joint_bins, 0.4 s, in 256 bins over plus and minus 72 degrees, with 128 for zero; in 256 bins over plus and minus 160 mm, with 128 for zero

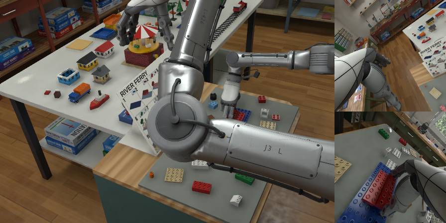R joints 29 52 -26 66 94 -81 -91, 581 -479 47, 1 -4 -100, 1 100 -4, 90, tips 10 -1 134, 26 106 136, 7 106 136, -11 47 60. L joints 88 25 -38 95 52 -116 67, 675 -5 599, 0 0 -100, -100 0 0, 104, tips 9 10 133, 25 -112 135, 6 -113 135, -11 -113 131. Torso joints 914. Base. Camera 293 661 957, 37 -71 -60, -90 -42 -6

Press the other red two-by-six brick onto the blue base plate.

129 127 129 122 130 127 124 186 128 128 128 128 128 128 128 128 128 128 128 128 128 128 128 128 128 128 128 255 128 128 128 128 128 128 128 128 128 128 128 128 128 128 128 128
